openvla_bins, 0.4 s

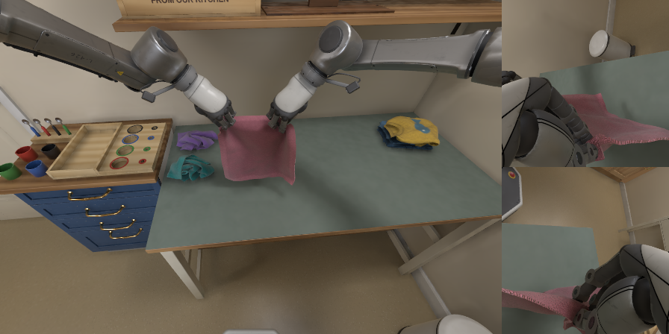R 93 -127 614, -11 28 95, -76 59 -26, 0, tips 19 50 132, 31 62 136, 6 62 136, -12 55 131. L -89 -127 616, 13 26 96, -85 -46 24, 0, tips 19 -49 131, 19 -65 136, 6 -60 135, -11 -56 132. Base. Head 0 46. Camera 1441, 0 -69 -72

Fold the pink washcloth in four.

128 124 135 142 123 105 0 128 128 128 128 128 128 128 128 128 128 128 128 128 125 135 143 131 146 0 128 128 128 128 128 128 128 128 128 128 128 128 128 128 128 128 128
